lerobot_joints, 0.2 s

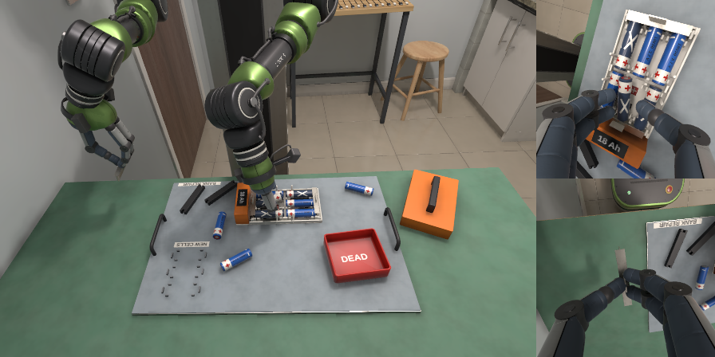R joints -5 -7 106 -35 -100 -91, 414 -241 150, 0 9 -100, -1 100 9, 0, tips 0 -8 145, 12 6 146, -12 7 146. L joints -27 7 75 -24 -72 -138, 448 78 62, -33 13 -94, 92 26 -29, 23, tips 0 21 146, 12 -20 147, -12 -20 147. Torso joints 820. Base. Camera 923 120 574, -71 -6 -70, -3 100 -6
{"right_j1.pos": -5.3, "right_j2.pos": -7.4, "right_j3.pos": 106.1, "right_j4.pos": -35.5, "right_j5.pos": -99.9, "right_j6.pos": -91.0, "right_grip.pos": 0, "right_thumb_x.pos": 0.0, "right_thumb_y.pos": -7.8, "right_thumb_z.pos": 144.6, "right_index_x.pos": 11.5, "right_index_y.pos": 6.2, "right_index_z.pos": 146.2, "right_middle_x.pos": -11.5, "right_middle_y.pos": 6.7, "right_middle_z.pos": 146.2, "left_j1.pos": -26.7, "left_j2.pos": 7.3, "left_j3.pos": 75.2, "left_j4.pos": -24.0, "left_j5.pos": -72.4, "left_j6.pos": -138.1, "left_grip.pos": 19, "left_thumb_x.pos": 0.0, "left_thumb_y.pos": 20.8, "left_thumb_z.pos": 145.5, "left_index_x.pos": 11.5, "left_index_y.pos": -19.8, "left_index_z.pos": 146.6, "left_middle_x.pos": -11.5, "left_middle_y.pos": -19.7, "left_middle_z.pos": 146.8, "t1.pos": 819.6, "forward.pos": 0.0, "left.pos": 0.0, "turn_left.pos": 0.0}

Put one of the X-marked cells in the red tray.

{"right_j1.pos": -5.3, "right_j2.pos": -7.3, "right_j3.pos": 106.1, "right_j4.pos": -35.5, "right_j5.pos": -99.9, "right_j6.pos": -91.0, "right_grip.pos": 0, "right_thumb_x.pos": 0.0, "right_thumb_y.pos": -2.3, "right_thumb_z.pos": 142.3, "right_index_x.pos": 11.5, "right_index_y.pos": 0.7, "right_index_z.pos": 144.1, "right_middle_x.pos": -11.5, "right_middle_y.pos": 1.2, "right_middle_z.pos": 144.1, "left_j1.pos": -25.0, "left_j2.pos": 7.1, "left_j3.pos": 73.5, "left_j4.pos": -20.7, "left_j5.pos": -70.3, "left_j6.pos": -139.0, "left_grip.pos": 14, "left_thumb_x.pos": 0.0, "left_thumb_y.pos": 16.8, "left_thumb_z.pos": 144.5, "left_index_x.pos": 11.5, "left_index_y.pos": -16.9, "left_index_z.pos": 145.6, "left_middle_x.pos": -11.5, "left_middle_y.pos": -15.7, "left_middle_z.pos": 145.8, "t1.pos": 819.6, "forward.pos": -0.1, "left.pos": 0.0, "turn_left.pos": 0.0}
